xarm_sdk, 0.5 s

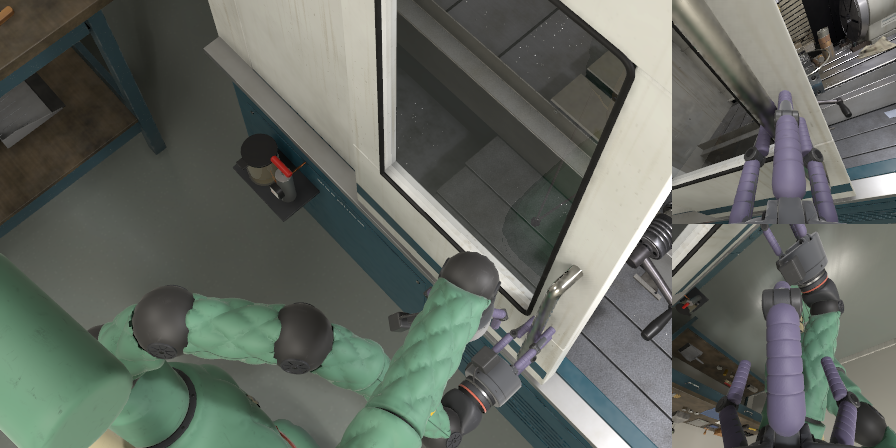R 468 -160 1344, 0 0 -100, 0 -100 0, 102. L 618 -224 1168, 100 2 0, 2 -100 0, 32. Camera 115 -399 2778, 21 32 -92, 75 -66 -6
right.set_servo_cartesian([467.6, -159.7, 1344.1, 179.9, 0.1, 0.0])
right.set_gripper_position(849)
left.set_servo_cartesian([617.9, -224.4, 1168.3, 55.8, -90.0, 125.4])
left.set_gripper_position(267)

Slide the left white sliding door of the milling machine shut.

right.set_servo_cartesian([468.2, -158.5, 1344.1, 180.0, 0.1, 0.0])
left.set_servo_cartesian([619.4, -245.4, 1169.1, 59.6, -89.8, 120.4])
left.set_gripper_position(0)
